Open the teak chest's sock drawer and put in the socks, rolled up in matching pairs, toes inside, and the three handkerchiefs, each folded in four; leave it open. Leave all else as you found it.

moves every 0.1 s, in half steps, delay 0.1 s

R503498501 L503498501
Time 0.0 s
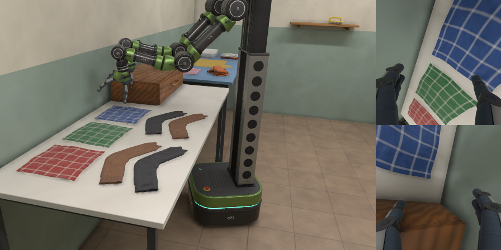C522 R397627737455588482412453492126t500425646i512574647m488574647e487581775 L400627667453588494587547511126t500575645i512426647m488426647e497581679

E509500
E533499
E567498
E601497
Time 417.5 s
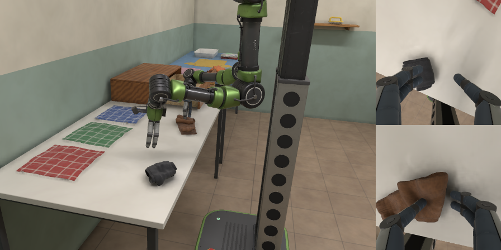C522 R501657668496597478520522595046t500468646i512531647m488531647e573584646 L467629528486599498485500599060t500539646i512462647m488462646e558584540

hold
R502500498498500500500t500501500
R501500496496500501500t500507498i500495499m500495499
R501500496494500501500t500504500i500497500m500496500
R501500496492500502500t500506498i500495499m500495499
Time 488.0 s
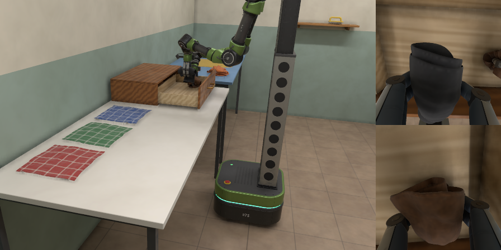C522 R516653842500600500527500596025t500478646i512520646m488521646e596581820 L503621784500600500530500595027t500522646i512478646m488478646e567580718

R501508498
R502508500
R502508500
R502498500
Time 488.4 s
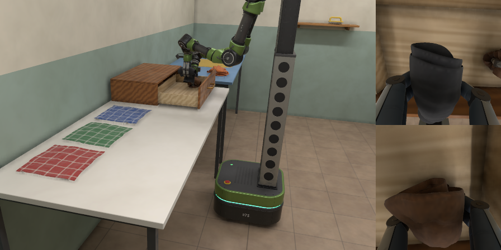C522 R516654842500600500527500596025t500479646i512520646m488521646e596581820 L503621784500600500530500595027t500522646i512478646m488478646e567580718

hold
hold
hold
hold
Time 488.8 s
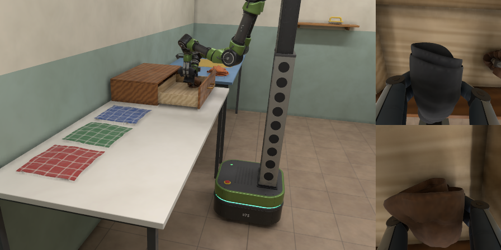C522 R516654842500600500527500596025t500479646i512520646m488521646e596581820 L502621784500600500530500595027t500522646i512478646m488478646e567580718

hold
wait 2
R501498498502500500500t500500499i500500501
R501496498504500499500t500498499i500502500m500501500
R501496498506500499500t500494500i500506500m500506500
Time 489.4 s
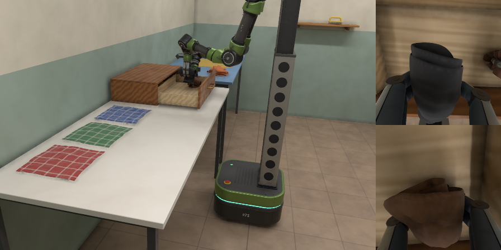C522 R516654842500600500527500596025t500479646i512520646m488521646e596581820 L503621784500600500530500595027t500522646i512478646m488478646e567580718

R501494498508500498500t500496500i500504500m500504500
R501494496508500498500t500491500i500508500m500508500
Rt500496500i500504500m500504500
R501496496506500499500t500493500i500508500m500507500
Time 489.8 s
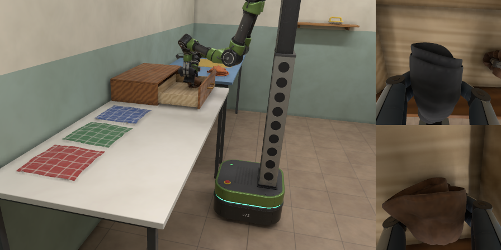C522 R516653842501600504527496596035t500473645i512525646m488526647e596581819 L503621784500600500530500595027t500522646i512478646m488478646e567580718

Rt500497500i500504500m500504500
R501498498504500499500t500494500i500507500m500506500
R501498498t500496500i500504500
R501498498504500499500t500494500i500506500m500506500
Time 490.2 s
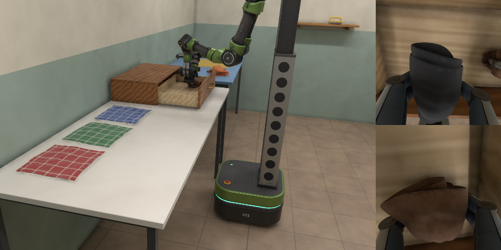C522 R516653842502600506527493596048t500467645i512532647m488532647e596581819 L503621784500600500530500595027t500522646i512478646m488478646e567580718

Rm500504500
R501498496504500499500t500494500i500506500m500506500
R501498496504500499500t500496500i500504500m500504500
R501498496504500499500t500495500i500505500m500506500
